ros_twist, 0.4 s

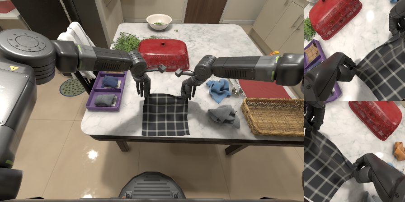R 503 -175 88, -41 3 -91, 90 14 -40, 0, tips 16 51 120, 22 59 125, 4 55 124, -13 52 122, -28 54 109. L 515 27 97, -41 -2 -91, -90 15 40, 0, tips 14 -52 119, 20 -59 126, 4 -54 124, -12 -51 122, -27 -52 109. Base. Head 0 52. Camera 80 -1 640, 60 0 -80, 0 -100 0

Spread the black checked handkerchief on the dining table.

right_twist: {linear: {x: 0.077, y: -0.002, z: -0.067}, angular: {x: -0.02, y: 0.09, z: -0.01}}
right_gripper: {position: 0.000}
right_thumb: {thumb_x: 0.000, thumb_y: 0.000, thumb_z: 0.000}
right_index: {index_x: 0.000, index_y: 0.000, index_z: 0.000}
right_middle: {middle_x: 0.000, middle_y: 0.000, middle_z: 0.000}
right_ring: {ring_x: 0.000, ring_y: 0.000, ring_z: 0.000}
right_little: {little_x: 0.000, little_y: 0.000, little_z: 0.000}
left_twist: {linear: {x: 0.085, y: 0.000, z: -0.079}, angular: {x: 0.02, y: 0.09, z: 0.01}}
left_gripper: {position: 0.000}
left_thumb: {thumb_x: 0.000, thumb_y: 0.000, thumb_z: 0.000}
left_index: {index_x: 0.000, index_y: 0.000, index_z: 0.000}
left_middle: {middle_x: 0.000, middle_y: 0.000, middle_z: 0.000}
left_ring: {ring_x: 0.000, ring_y: 0.000, ring_z: 0.000}
left_little: {little_x: 0.000, little_y: 0.000, little_z: 0.000}
cmd_vel: {linear: {x: 0.000, y: 0.000}, angular: {z: 0.000}}
head: {pan: 0.00, tilt: 0.00}
